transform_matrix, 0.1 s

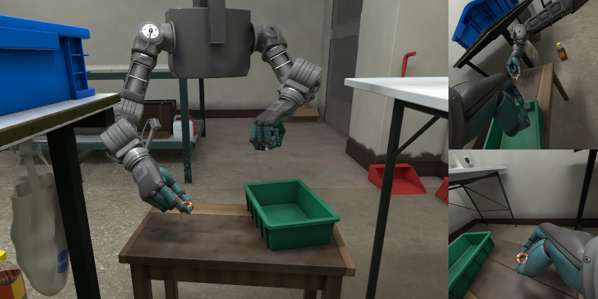R 690 -268 498, 13 70 -70, 97 -24 -6, 14, tips 15 28 124, 16 68 125, 6 45 62, -10 43 56. L 616 -32 572, 6 -4 -100, -22 97 -5, 2, tips 17 -34 106, 18 -58 108, 6 -44 67, -10 -41 60. Base. Camera 1310 -381 814, -91 30 -29, 32 95 -2
right matrix: 0.211 0.968 0.133 0.690 0.674 -0.243 0.697 -0.268 0.707 -0.057 -0.704 0.498; gripper: 0.014; thumb: 0.015 0.028 0.124; index: 0.016 0.068 0.125; middle: 0.006 0.045 0.062; ring: -0.010 0.043 0.056
left matrix: -0.973 -0.222 0.056 0.616 -0.225 0.974 -0.040 -0.032 -0.046 -0.051 -0.998 0.572; gripper: 0.002; thumb: 0.017 -0.034 0.106; index: 0.018 -0.058 0.108; middle: 0.006 -0.044 0.067; ring: -0.010 -0.041 0.060
base: 0.000 0.000 0.000

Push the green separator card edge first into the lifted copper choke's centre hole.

right matrix: 0.274 0.954 0.122 0.683 0.563 -0.262 0.784 -0.239 0.780 -0.147 -0.609 0.522; gripper: 0.000; thumb: 0.016 0.042 0.120; index: 0.017 0.052 0.121; middle: 0.006 0.045 0.063
left matrix: -0.944 -0.307 0.119 0.623 -0.313 0.949 -0.031 -0.019 -0.103 -0.067 -0.992 0.581; gripper: 0.000; thumb: 0.017 -0.035 0.105; index: 0.019 -0.056 0.107; middle: 0.006 -0.044 0.066
